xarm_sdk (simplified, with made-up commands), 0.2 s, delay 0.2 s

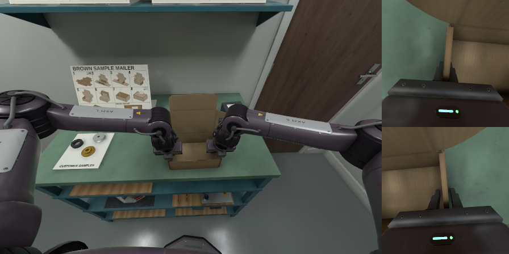R 513 -71 32, 34 5 -94, 15 -99 0, 25. L 486 135 23, 34 5 -94, 15 -99 0, 9. Base. Head 6 46. Camera 137 8 577, 69 7 -72, 10 -100 0
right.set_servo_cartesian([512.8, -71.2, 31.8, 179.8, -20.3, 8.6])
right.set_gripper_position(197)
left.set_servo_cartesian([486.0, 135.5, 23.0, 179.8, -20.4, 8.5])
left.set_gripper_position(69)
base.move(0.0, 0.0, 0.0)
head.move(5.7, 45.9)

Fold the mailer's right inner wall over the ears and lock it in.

right.set_servo_cartesian([490.8, -74.4, 96.8, 179.8, -21.0, 8.6])
left.set_servo_cartesian([497.2, 136.7, 23.5, 179.8, -20.9, 6.3])
left.set_gripper_position(0)
base.move(-0.1, -0.1, 0.0)
